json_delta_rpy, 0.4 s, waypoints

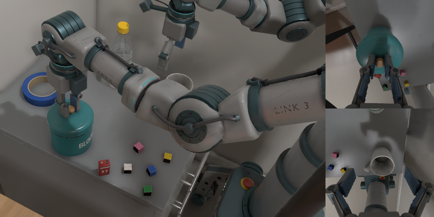R 451 -43 175, 0 0 -100, 0 -100 0, 96. L 590 211 130, -1 1 -100, -29 -96 0, 19. Camera 241 660 800, 18 -64 -75, -89 -43 15

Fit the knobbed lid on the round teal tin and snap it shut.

{"right": {"position": {"x": 0.0, "y": 0.1, "z": 0.0}, "rotation": {"roll": 0.1, "pitch": -0.1, "yaw": 0.0}}, "left": {"position": {"x": -0.1, "y": 0.3, "z": -15.6}, "rotation": {"roll": -0.2, "pitch": -0.4, "yaw": 0.0}, "grip": 0.00}}
